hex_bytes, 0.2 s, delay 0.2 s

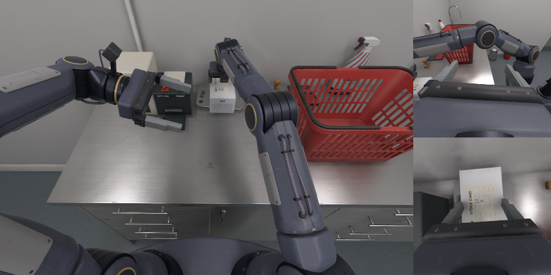R 68 518 730, 0 85 53, 100 0 0, 89. L -57 308 335, 96 27 -9, -12 8 -99, 110. Camera 1543, 0 78 62, 100 0 0

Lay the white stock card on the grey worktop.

7FF80C8008008008003E8800800800800800800000
